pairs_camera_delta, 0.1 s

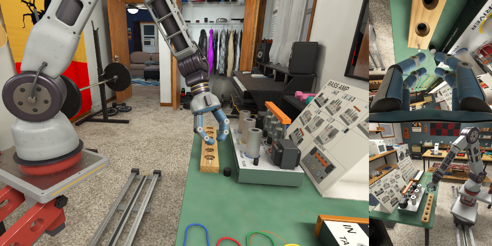R 98 49 698, 29 96 -5, 94 -27 19, 18, tips 18 -17 147, 18 17 146, -18 17 146, -18 -17 146. Camera 391, 1 -94 -34

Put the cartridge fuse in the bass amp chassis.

position x=-7 y=+10 z=-9 rotation rx=+7.4 ry=+3.7 rz=+5.9 grip=-1 thumb thumb_x=+0 thumb_y=+0 thumb_z=+0 index index_x=+0 index_y=+0 index_z=+0 middle middle_x=+0 middle_y=+0 middle_z=+0 ring ring_x=+0 ring_y=+0 ring_z=+0
